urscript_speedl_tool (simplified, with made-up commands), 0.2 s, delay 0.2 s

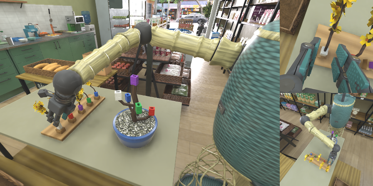R -357 398 434, -51 84 18, 33 0 95, 34. Base. Camera 1375, 0 53 85, 100 0 0

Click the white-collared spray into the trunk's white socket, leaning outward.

speedl(in_tool([0.000, 0.000, 0.078, 0.00, 0.00, 0.00]), a=5)
rq_move(177)
set_base([0.000, 0.000, 0.00])
